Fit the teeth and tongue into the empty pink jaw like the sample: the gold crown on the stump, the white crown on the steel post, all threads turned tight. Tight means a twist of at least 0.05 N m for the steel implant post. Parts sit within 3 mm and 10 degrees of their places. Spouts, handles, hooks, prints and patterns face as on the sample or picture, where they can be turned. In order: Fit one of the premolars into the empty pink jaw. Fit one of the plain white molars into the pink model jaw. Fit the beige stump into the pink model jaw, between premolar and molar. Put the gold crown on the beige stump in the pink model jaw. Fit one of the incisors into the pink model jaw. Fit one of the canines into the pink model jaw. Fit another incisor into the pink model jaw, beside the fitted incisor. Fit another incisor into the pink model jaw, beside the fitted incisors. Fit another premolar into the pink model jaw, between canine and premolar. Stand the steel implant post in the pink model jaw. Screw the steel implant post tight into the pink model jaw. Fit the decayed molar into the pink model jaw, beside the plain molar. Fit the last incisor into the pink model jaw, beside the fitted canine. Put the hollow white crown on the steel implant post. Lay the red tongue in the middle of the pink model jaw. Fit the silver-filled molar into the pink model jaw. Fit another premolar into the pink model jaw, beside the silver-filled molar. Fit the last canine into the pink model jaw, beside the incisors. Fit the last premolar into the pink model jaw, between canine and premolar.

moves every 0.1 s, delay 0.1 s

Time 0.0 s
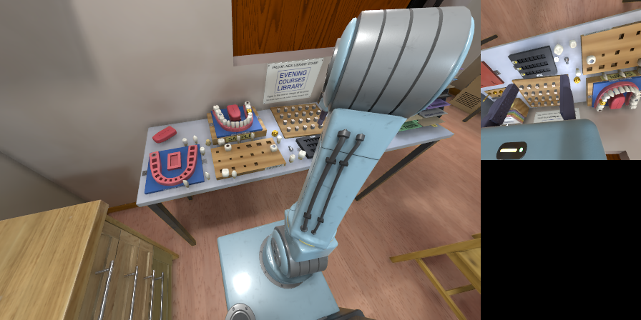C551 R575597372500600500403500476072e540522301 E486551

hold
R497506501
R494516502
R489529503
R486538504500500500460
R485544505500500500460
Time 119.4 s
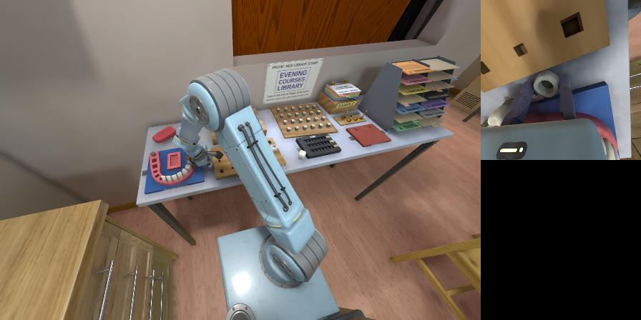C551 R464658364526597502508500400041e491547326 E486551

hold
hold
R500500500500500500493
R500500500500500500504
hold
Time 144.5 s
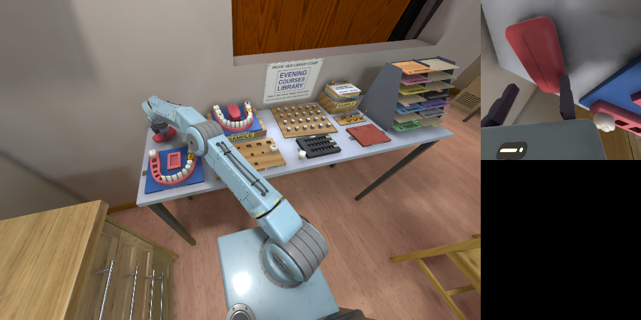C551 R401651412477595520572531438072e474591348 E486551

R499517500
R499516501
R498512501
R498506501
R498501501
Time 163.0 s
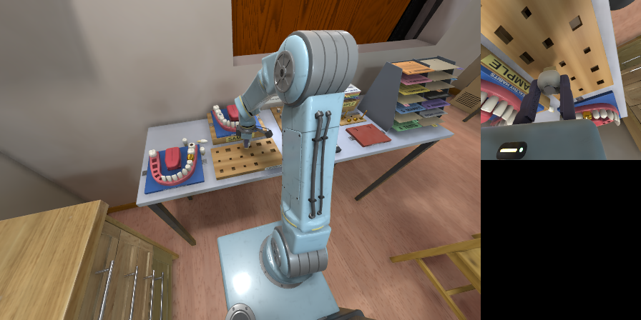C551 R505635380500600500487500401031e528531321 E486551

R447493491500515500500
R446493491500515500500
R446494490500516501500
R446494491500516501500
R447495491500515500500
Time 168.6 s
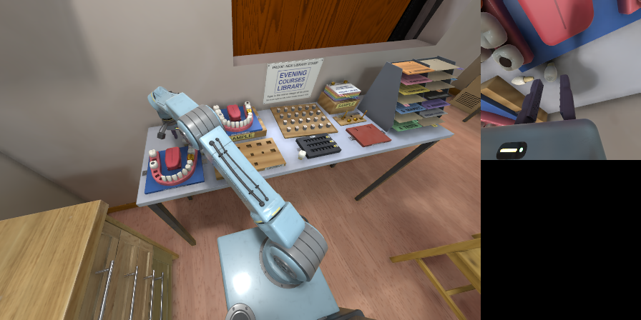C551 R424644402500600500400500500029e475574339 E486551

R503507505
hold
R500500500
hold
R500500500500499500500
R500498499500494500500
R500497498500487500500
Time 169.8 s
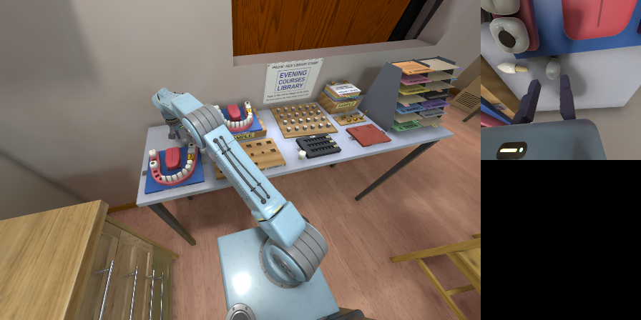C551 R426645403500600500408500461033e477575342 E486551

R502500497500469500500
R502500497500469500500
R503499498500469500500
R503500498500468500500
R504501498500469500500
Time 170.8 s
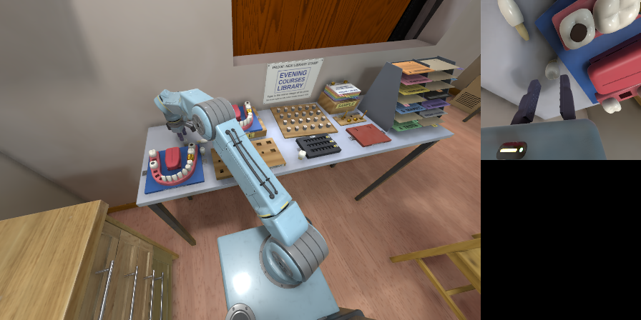C551 R429646401500600500491500400033e483571345 E486551

hold
hold
hold
R500504500499501500500
R500508500
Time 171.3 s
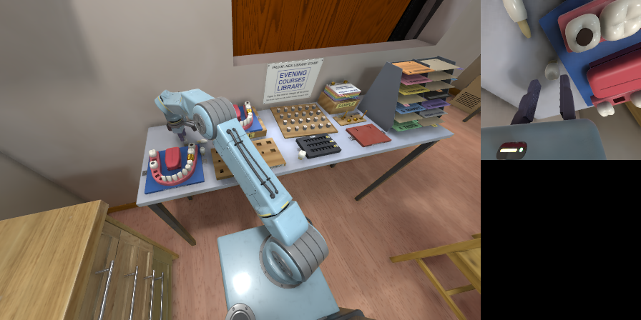C551 R429646401500600500498500400033e484571345 E486551

R500514501
R500517500
R501514501
R500507502
hold
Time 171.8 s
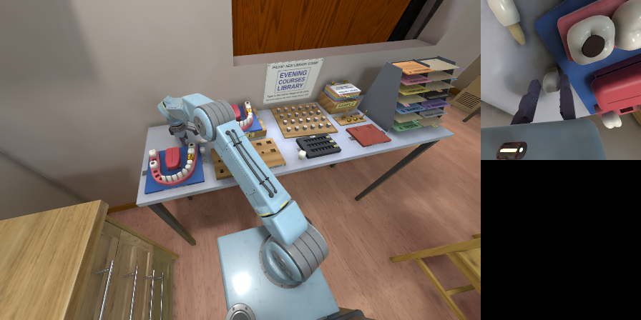C551 R429653401500600499497499400033e483574347 E486551

hold
R500500500500500500485
hold
hold
hold
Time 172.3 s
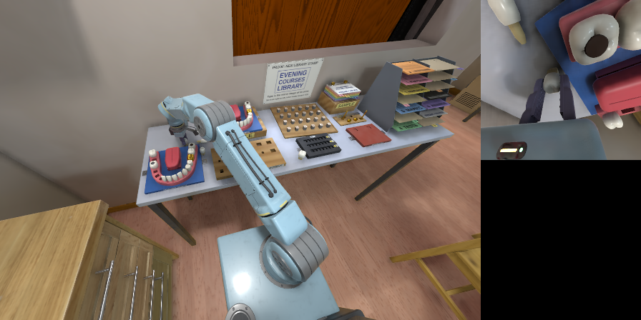C551 R429653402500600499497499400024e483575347 E486551

hold
R500500500500500500493
R500500500500500500504
hold
hold
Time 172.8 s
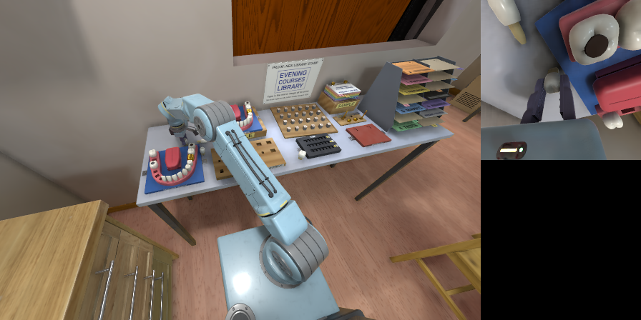C551 R429653402500600499497499400023e483575347 E486551

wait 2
R500491499500501500500
R498480496500503500500
R494470488500508500500
R489467479500513500500
R484466471500519500500
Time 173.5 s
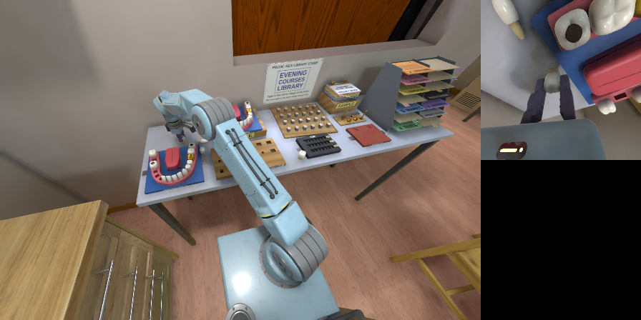C551 R427644398500600499489499401023e483571344 E486551

R483472466500523500500
R480482462500526500500
R478491459500528500500
R477497457500529500500
R477499457500530499500
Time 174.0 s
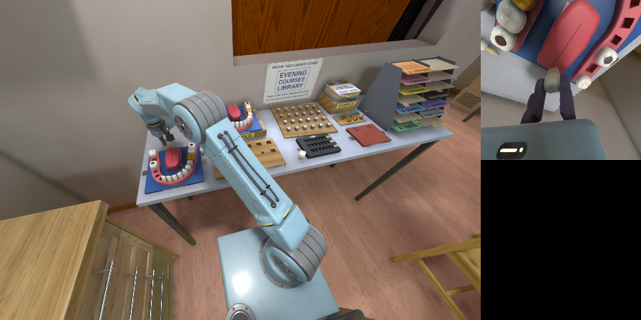C551 R416633378499600499445499416023e479560330 E486551

R478502458500530499500
R477505459500529500500
R481512465500524500500
R487518474500519500500
R492520486500511500500
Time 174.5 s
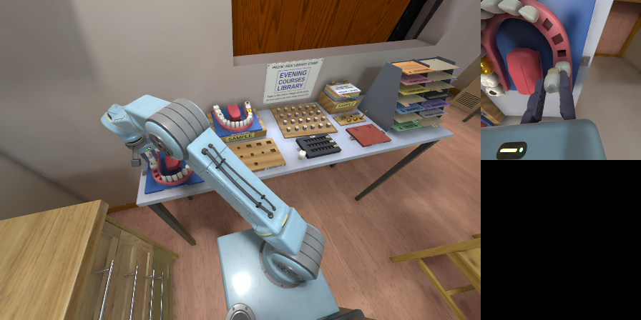C551 R405637358500600500412500453023e471557316 E486551

R496517494500505500500
R499510498
hold
hold
hold
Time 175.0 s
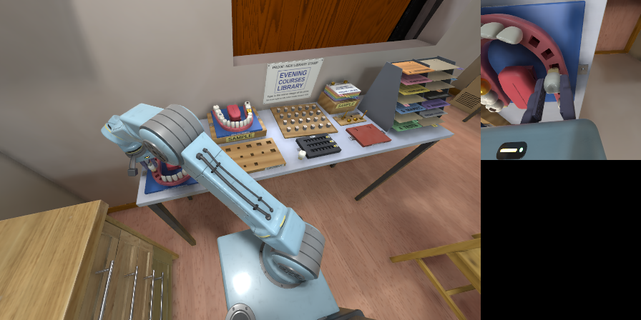C551 R404643355500600500409500460023e468559314 E486551

R500501501500499501500
R500502501
R500503501
R500505500
R500508500
R500510500
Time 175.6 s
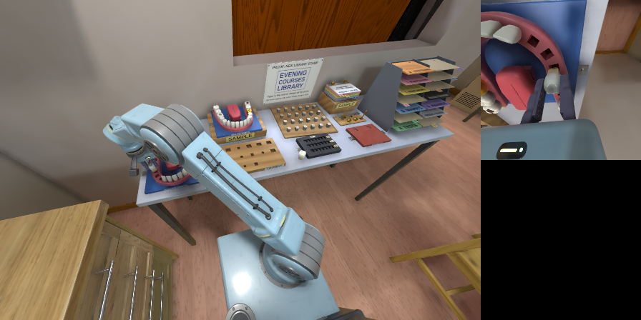C551 R404644355499600500409499459023e468559315 E486551

R500511500
R500512500
R500513501
R500513501
R500508501
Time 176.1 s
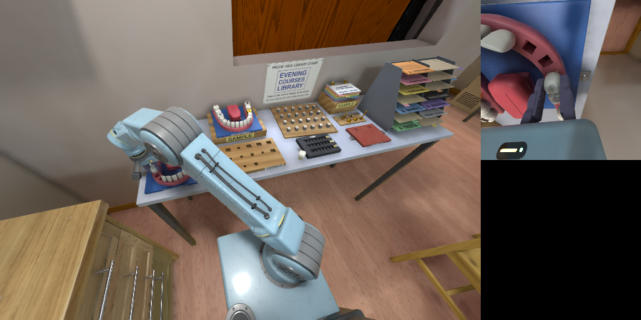C551 R404649355499600500409499459023e467561316 E486551

R500506500
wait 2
R500504501
R500502501500500500510
R499501500500500501507
R498501500
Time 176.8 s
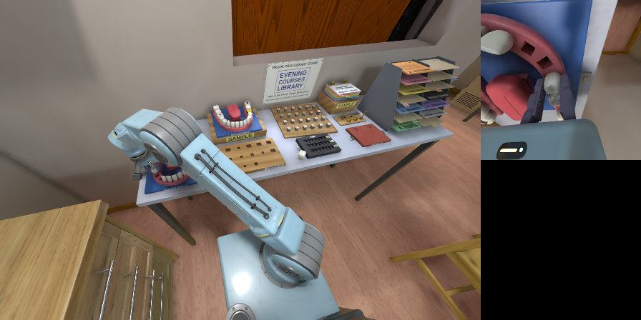C551 R404650355499600500409499459025e466562316 E486551

hold
R499498499
R500489499
R502479500
R509473502500501500500
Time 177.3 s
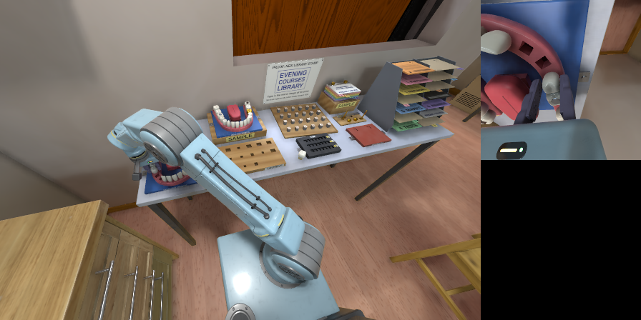C551 R403649355498600500409498459030e467561315 E486551

R519472504500503499500
R534479506499506500500
R547489508499508500500
R554495510500508500500
R554497510500508500500
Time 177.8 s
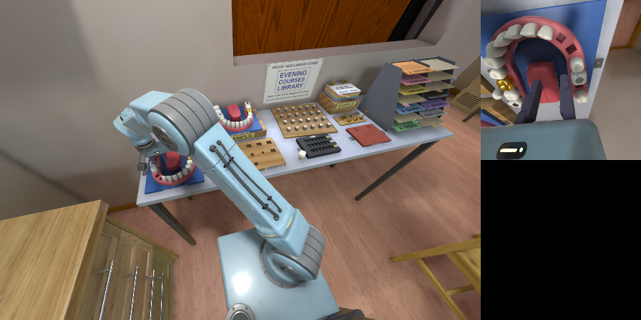C551 R417637357498600499406498466030e477549314 E486551

R556497510500509499500
R555498509500509499509
R555499509500509499500
R554499510500509500500
R555499510499509500500
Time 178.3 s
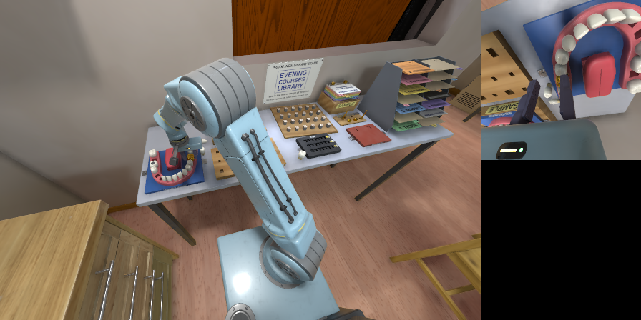C551 R447636363499600500402499482039e494538313 E486551

R556500510499509500500
R554501510500508499500
R553501509500508499500
R555501509500509500500
R555501510500509500500
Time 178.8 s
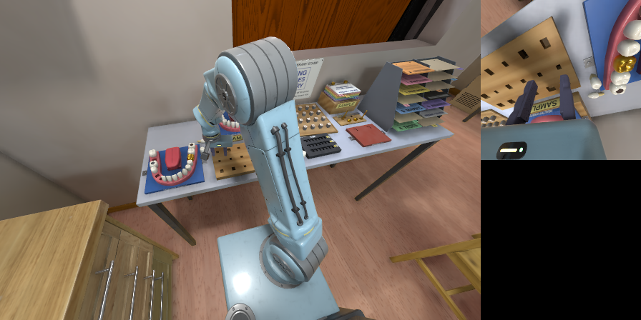C551 R477636368499600500400499498039e508531313 E486551

R555502510500509499500
R553502510500508499500
R554502510500508500500
R555503509500509500500
R555503509500509500500
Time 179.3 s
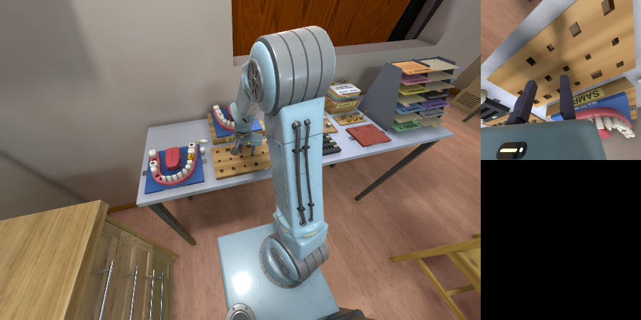C551 R507637373499600500401499515039e519529314 E486551

R554503510500509499500
R554504510500509499500e513503511
R554504510500509500500
R554504510500508500500
R555504510500508500500
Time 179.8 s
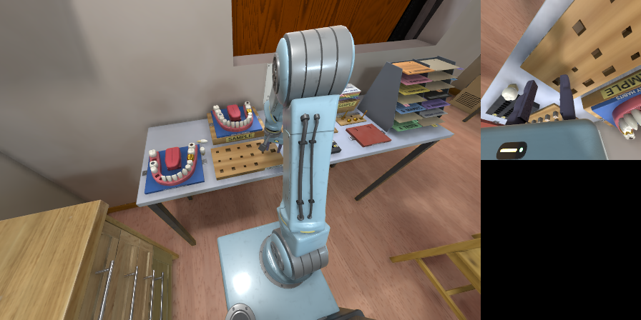C551 R536638378499600500405499531039e528530320 E486551

R554505510500509499500
R552505509500509499500
R547507508500507500500
R540510507500506500500
R526512505500504500500
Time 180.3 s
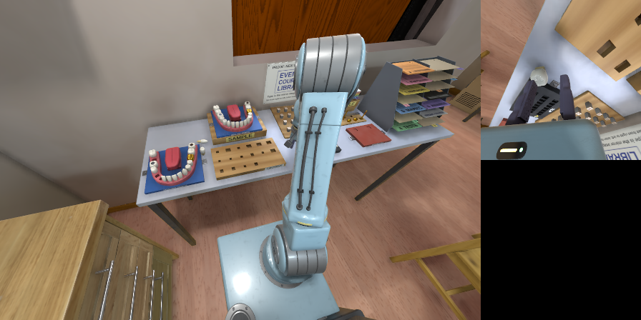C551 R565641383499600500411499545039e539534328 E486551

R513512503500502500500
R505508501500501499500
hold
R500500500
hold
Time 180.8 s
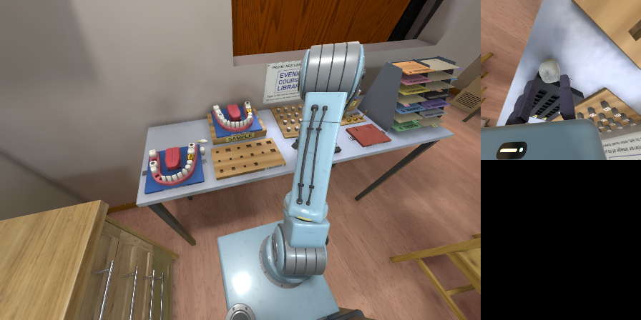C551 R573646385500600499413500549039e543538333 E486551

hold
R499504500
R499508500
R500513500
R501516499
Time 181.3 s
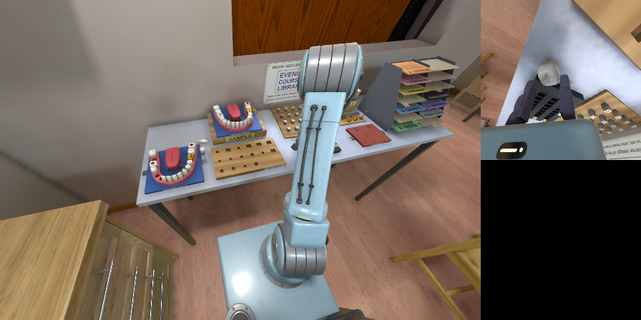C551 R573648385500600500413500549039e543538334 E486551

R501513499
R501507499
R501502499501501500500
hold
R500500500500500500500
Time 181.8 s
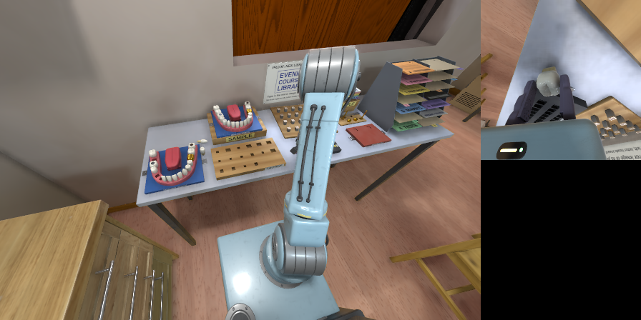C551 R573653384500600500413500550039e545540337 E486551

R500500501500500500487
hold
R500500500
hold
hold
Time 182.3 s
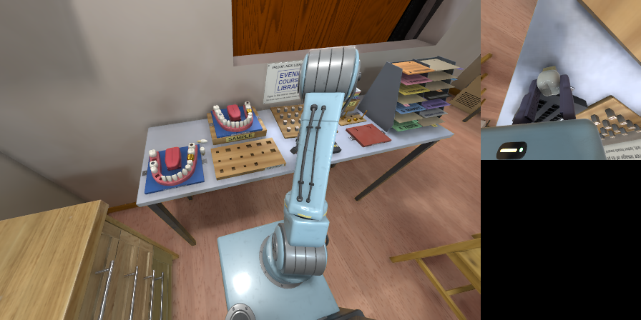C551 R573653384500600500413500550031e545540337 E486551

R500500500500500500493
R500500500500500500504
hold
hold
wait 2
R493493499500498500500
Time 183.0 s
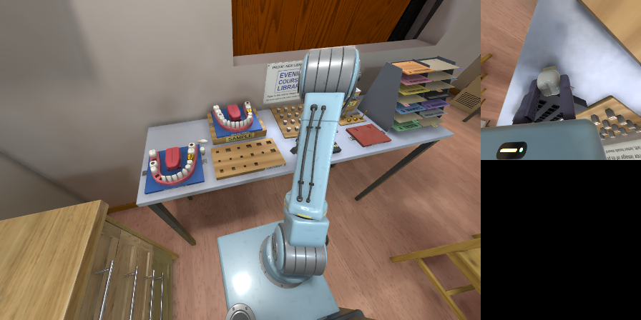C551 R573653384500600500413500550031e545540337 E486551

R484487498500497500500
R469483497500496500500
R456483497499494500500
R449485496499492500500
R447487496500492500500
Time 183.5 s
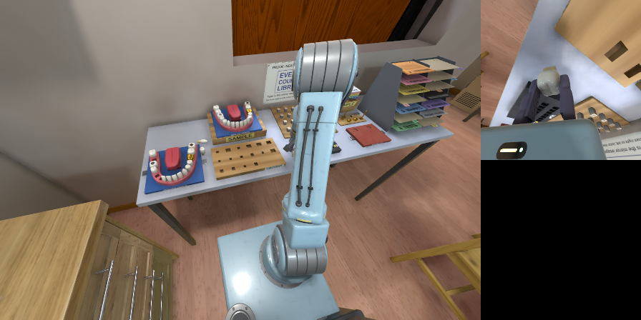C551 R561647383500600500410500544031e538536331 E486551

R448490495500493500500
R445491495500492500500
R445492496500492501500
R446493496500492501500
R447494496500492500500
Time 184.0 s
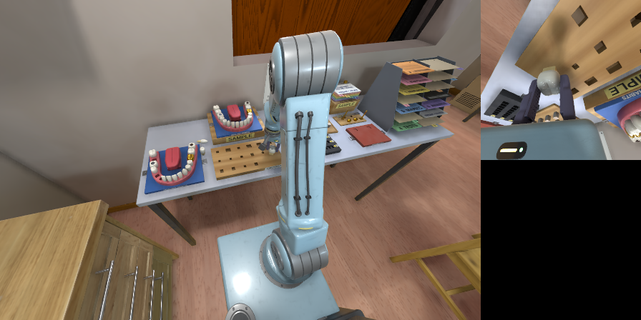C551 R532641381500600500405500530030e526532323 E486551

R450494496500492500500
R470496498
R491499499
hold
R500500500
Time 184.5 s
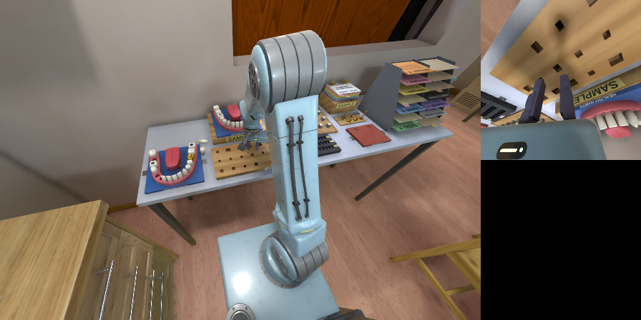C551 R512638379500600500402500521025e519531319 E486551

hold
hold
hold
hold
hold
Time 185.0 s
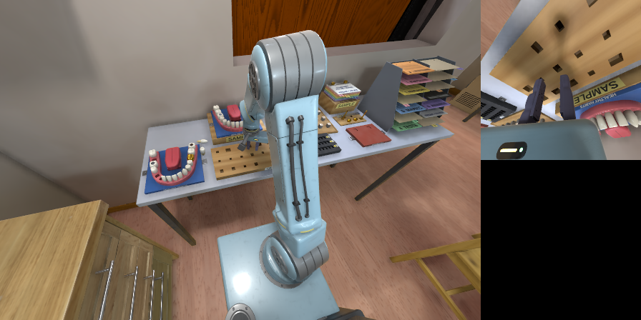C551 R512638379500600500402500521025e519531319 E486551

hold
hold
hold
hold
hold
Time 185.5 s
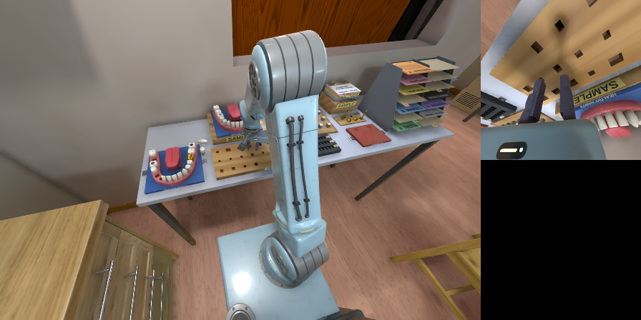C551 R512638379500600500402500521025e519531319 E486551

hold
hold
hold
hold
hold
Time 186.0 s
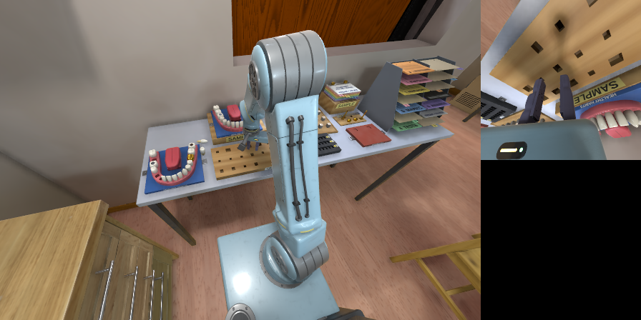C551 R512638379500600500402500521025e519531319 E486551

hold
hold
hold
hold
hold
